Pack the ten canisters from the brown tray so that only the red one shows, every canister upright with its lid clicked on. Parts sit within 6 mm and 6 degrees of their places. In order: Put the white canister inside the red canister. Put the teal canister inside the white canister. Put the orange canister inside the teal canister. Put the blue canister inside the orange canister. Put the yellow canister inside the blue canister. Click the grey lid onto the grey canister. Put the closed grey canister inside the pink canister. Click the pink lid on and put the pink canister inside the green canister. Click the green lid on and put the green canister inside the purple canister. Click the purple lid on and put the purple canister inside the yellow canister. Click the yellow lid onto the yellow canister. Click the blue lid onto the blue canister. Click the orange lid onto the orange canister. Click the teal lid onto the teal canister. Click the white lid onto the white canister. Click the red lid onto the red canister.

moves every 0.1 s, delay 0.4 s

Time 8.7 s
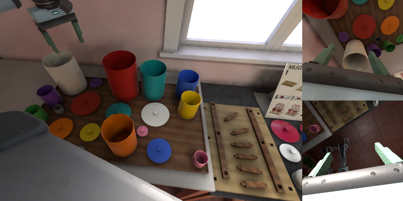C551 R586557247500600500592500460110e619498177 L420569370501600500433501425086e379526307 E524552

L472512511501491500500
L481508507501493500500
L491504503
L497501501
hold
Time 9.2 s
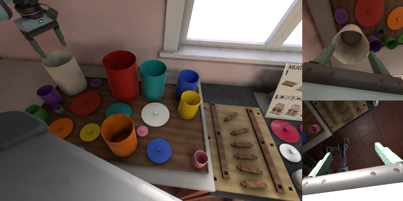C551 R586557247500600500592500460110e619498177 L397578379500600500455500411086e376530305 E524552

hold
L502507502
L503514503
L502519502
L502521502e503502502
L501520501
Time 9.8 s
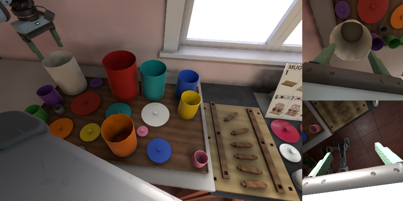C551 R586557247500600500592500460110e619498177 L394580380500600501459501409086e376531305 E524552

L500515501
L500509500
hold
hold
hold
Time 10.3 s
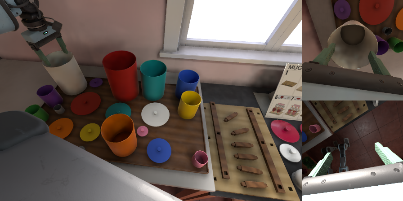C551 R586557247500600500592500460110e619498177 L395590381500600501459501409086e377533306 E524552

L500499500500500500519
hold
L500499500
hold
hold
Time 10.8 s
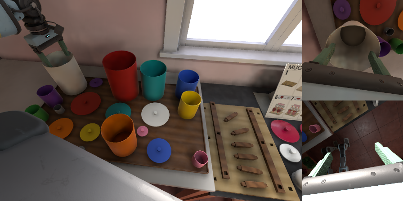C551 R586557247500600500592500460110e619498177 L395592381500600501459501409087e377533306 E524552

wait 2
L500493500
L500486499
L503478499
L507473499500499500500
L514464499500498500500
L519457498500498500500
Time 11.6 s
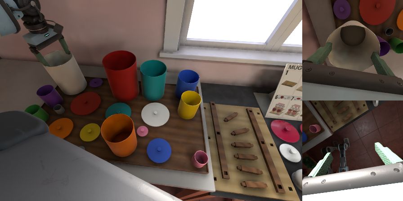C551 R586557247500600500592500460110e619498177 L395590381500600501459501409102e377533306 E524552

L521452497500498500500
L522451497500498500500e511480505
L522452497500498500500
L522452497500498500500
L521454497500498500500
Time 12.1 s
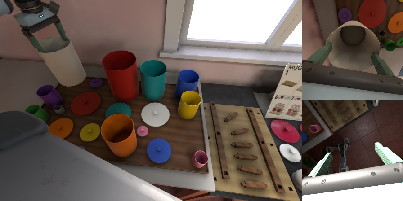C551 R586557247500600500592500460110e619498177 L401572380500600500461500408102e378529307 E524552

L520458497501498500500
L523467497501497500500
L528477496500496500500
L539484496500496500500
L547488494500496500500e521487508
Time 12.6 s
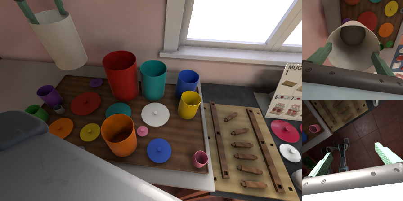C551 R586557247500600500592500460110e619498177 L413547379500600500465500406102e386518311 E524552

L551489493500495500500
L551489493500494500500
L552491493500494500500
L552495493500495500500
L547502494500496499500
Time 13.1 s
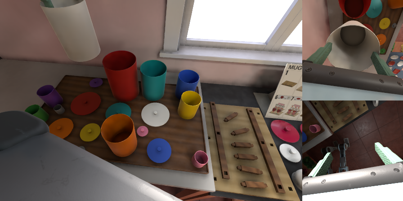C551 R586557247500600500592500460110e619498177 L430537377500600500471500404102e396511314 E524552

L539508495500496499500
L524512497500497500500
L512514498
L504509499e500499500
Le499496498
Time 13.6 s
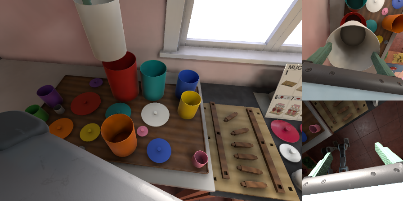C551 R585557247500600500592500460110e619498177 L459535373501600500482500402102e410507319 E524552

hold
hold
hold
L500502501
L500506501
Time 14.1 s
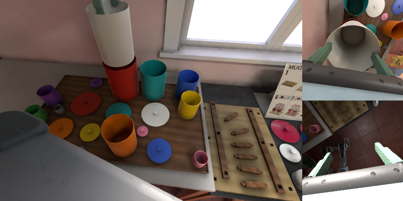C551 R586557247500600500592500460110e619498177 L464539372500600500484500401102e413508320 E524552

L499509501
L499510500
L500513500
L500516500
L500523500
L500531500
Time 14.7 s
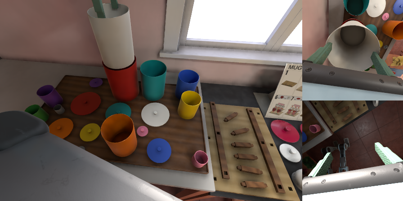C551 R586557247500600500592500460110e619498177 L464543373500600500484500401102e412509320 E524552

L500535500
L500536500
L500537499
L500536499
L500536500
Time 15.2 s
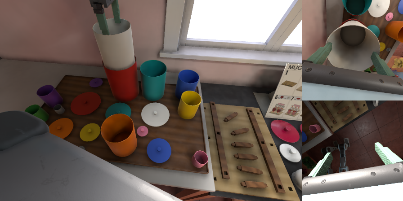C551 R586557247500600500592500460110e619498177 L464556373500600500484500401102e409514321 E524552

L500536500
L500534500e498511501
L500529500e499509501
L500522499e500507501
L500515499
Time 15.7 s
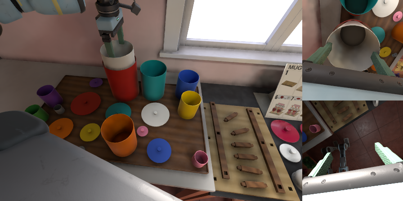C551 R586557247500600500592500460110e619498177 L464574373500600500484500401102e406523322 E524552

L500510500
L500507500
L500504500
hold
hold
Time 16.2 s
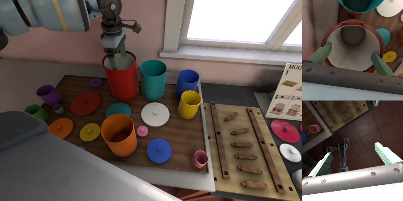C551 R585557247500600500592500460110e619498177 L464589372500600500484500401102e405528323 E524552

hold
hold
L500501500500500500490
L500501500500500500490
L500501500500500500490
L500500500500500500483
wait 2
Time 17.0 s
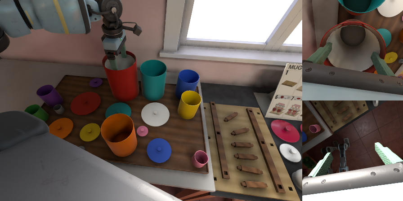C551 R585557247500600500592500460110e619498177 L464591372500600501484501401096e405529323 E524552

L500495500
L500487500
L501479500
L502474500
L510474499
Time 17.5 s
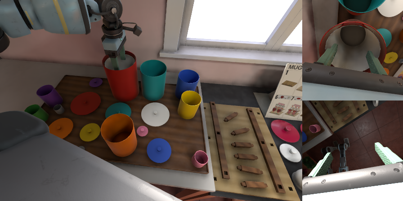C551 R585557247500600500592500460110e619498177 L464591372500600501484501401075e405529323 E524552

L523479498
L537488498
L548497498
L552503497e544496508
L550506497
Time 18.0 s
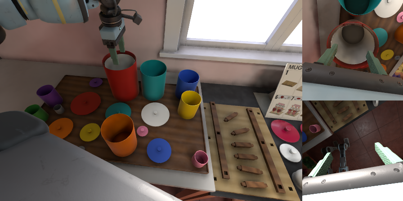C551 R586557247500600500592500460110e619498177 L466580372500600501484501401075e407525323 E524552

L542508497
L530511498
L519514500
L508517500
L502515500
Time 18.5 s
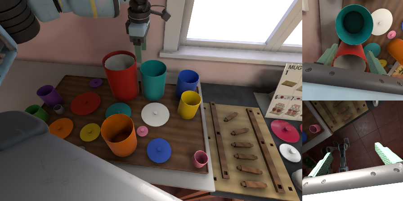C551 R586557247500600500592500460110e619498177 L490578371500600501484500401075e427523327 E524552

L500508500
hold
hold
L499505500
L499512500
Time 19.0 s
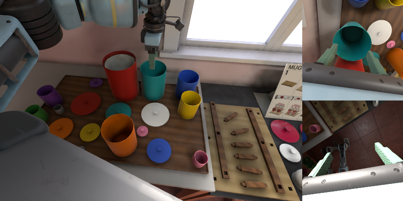C551 R586557247500600500592500460110e619498177 L500586370500600501484501401075e435527328 E524552

L499517501
L500519501
L500517500
L500513500
L500507500
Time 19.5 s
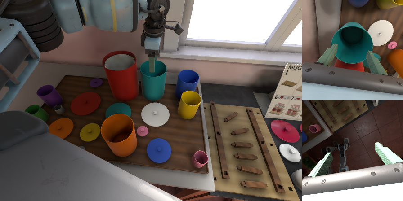C551 R586557247500600500592500460110e619498177 L499590370500600501484501401075e435529328 E524552

hold
hold
hold
L500499500499500500518
hold
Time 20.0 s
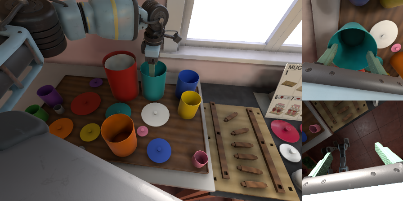C551 R586557247500600500592500460110e619498177 L499597371500600501484501401075e435532328 E524552

L500499500
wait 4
L500494500
L500487500
L500479500
L500472500
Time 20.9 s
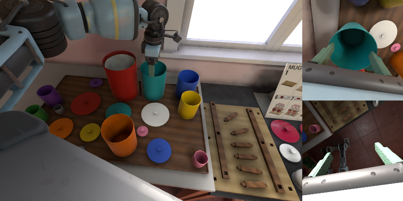C551 R586557247500600500592500460110e619498177 L499596371500600500484500401090e436532328 E524552

L500463500
L500455500
L500451500
L500448500e505474494
L501448499e507474493
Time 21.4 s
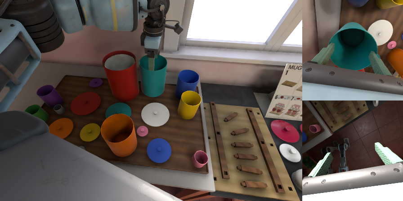C551 R586557247500600500592500460110e619498177 L499586371500600500484500401090e435529328 E524552

L500449499e509476493
L500455500
L498462501
L491471501
L481477501
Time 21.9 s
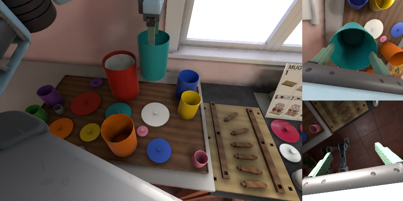C551 R586557247500600500592500460110e619498177 L499560370500600500484500401090e438517326 E524552

L468481501
L459482502
L453487502
L451493502
L455501502
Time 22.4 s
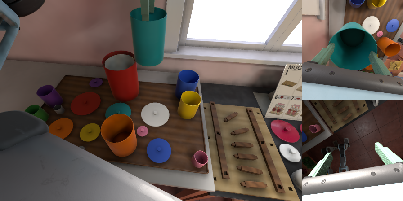C551 R585557247500600500592500460110e619498177 L495543371500600500484500401090e438508323 E524552

L463507502
L477512501e477505496
L489514500
L497508500
L499503500
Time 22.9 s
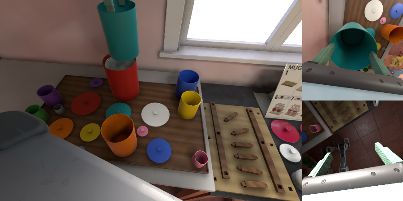C551 R586557247500600500592500460110e620498177 L469539372500600500484500401090e419508321 E524552

hold
hold
L500504500
L500509500
L500512500
L500511500
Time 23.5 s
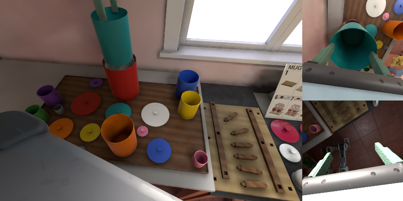C551 R586557247500600500592500460110e619498177 L464544372500600500484500401090e411510321 E524552

L500510500
L500511500
L500514500
L500518500
L500526500
